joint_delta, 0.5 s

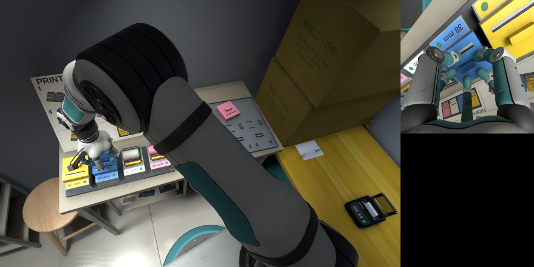R joints -25 54 88 1 38 36, 592 248 86, -1 0 -100, 98 -21 -1, 40, tips 0 -28 146, 28 -9 146, 16 22 146, -17 23 146, -28 -9 146. Torso joints 842. Base. Camera 148 174 815, 44 -34 -83, -49 -87 10

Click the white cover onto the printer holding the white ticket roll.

R528460529500511472504t500498500i500500500m501502500r499501500l499500500 B500500500
